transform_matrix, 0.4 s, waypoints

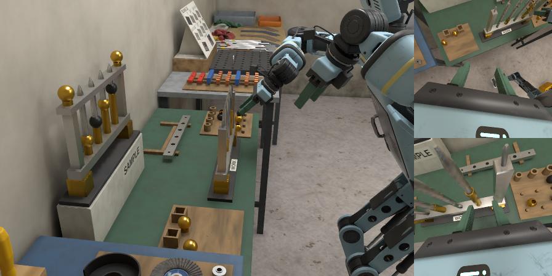R 552 -129 175, 69 0 -73, 1 -100 1, 41. L 381 340 395, 41 -29 -86, -57 -82 1, 56. Base. Camera 495 1244 718, 12 -89 -44, -99 -14 0
right matrix: 0.725 0.015 0.688 0.552 0.017 -1.000 0.003 -0.129 0.688 0.010 -0.725 0.175; gripper: 0.041
left matrix: 0.712 -0.569 0.411 0.381 -0.489 -0.822 -0.291 0.340 0.503 0.006 -0.864 0.395; gripper: 0.056
base: 0.000 0.000 0.000

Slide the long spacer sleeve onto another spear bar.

right matrix: 0.726 0.081 0.683 0.491 0.065 -0.997 0.049 -0.277 0.685 0.009 -0.729 0.155
left matrix: 0.712 -0.569 0.411 0.381 -0.491 -0.822 -0.288 0.339 0.502 0.004 -0.865 0.396
